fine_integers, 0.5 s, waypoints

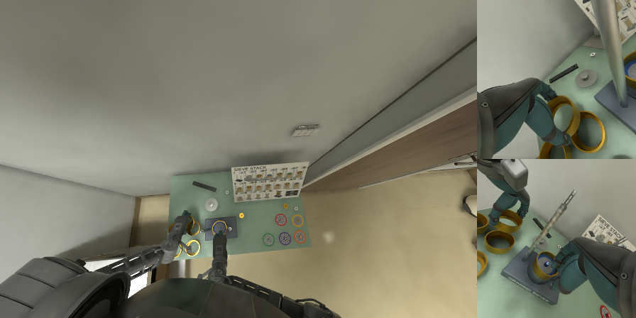R 95 82 923, 9 -2 -100, 94 33 8, 24, tips 14 28 125, 24 66 126, 6 66 125, -10 40 65. L 129 295 880, -1 7 -100, -98 -19 -1, 75, tips 16 -3 125, 24 -94 126, 6 -93 125, -10 -43 56. Base. Head 14 69. Camera 214 14 1847, 35 9 -93, 25 -97 0
9528,8185,92283,17766,24892,523,2357,1436,2768,12471,2401,6630,12577,580,6620,12474,-986,4027,6515,12949,29456,87979,-23822,19659,809,7489,1566,-322,12453,2399,-9353,12594,645,-9268,12512,-991,-4259,5582,0,0,0,2485,12000

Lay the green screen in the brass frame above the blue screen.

9547,-3231,89007,18056,24620,427,2307,1453,2774,12480,2396,6622,12581,577,6629,12471,-986,4049,6575,3874,20741,89766,-24217,19286,901,6003,1637,-2308,12377,2199,-8453,12594,634,-8079,12422,-991,-4359,5582,-5,12,-1,2483,12000
